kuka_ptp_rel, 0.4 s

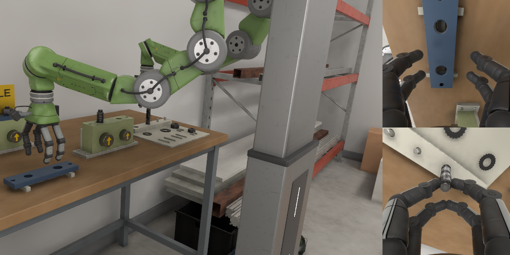R joints 1 27 24 50 136 125 9, 620 -206 104, 0 0 -100, -59 81 0, 13, tips 19 -15 145, 18 14 145, -18 5 142, -18 -5 142. L joints 31 -8 46 65 133 130 -78, 437 414 68, 0 0 -100, 100 0 0, 70, tips 18 44 147, 18 -42 147, -18 -42 147, -18 43 147. Torso joints 834. Base. Camera -428 957 426, 54 -80 -25, -81 -58 9

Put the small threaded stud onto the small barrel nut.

R: PTP_REL {A1 -4.15, A2 -7.34, A3 13.95, A4 -0.30, A5 -7.44, A6 10.87, A7 -33.23}
R: GRIP(0.0)
R: SET_thumb({thumb_x 0.0, thumb_y -1.0, thumb_z 0.0})
R: SET_index({index_x 0.0, index_y 1.1, index_z 0.3})
R: SET_middle({middle_x 0.0, middle_y 1.1, middle_z 1.1})
R: SET_ring({ring_x 0.0, ring_y -1.0, ring_z 0.3})
L: PTP_REL {A1 -0.01, A2 0.07, A3 -0.04, A4 -0.06, A5 0.01, A6 -0.02, A7 0.02}
L: GRIP(70.3)
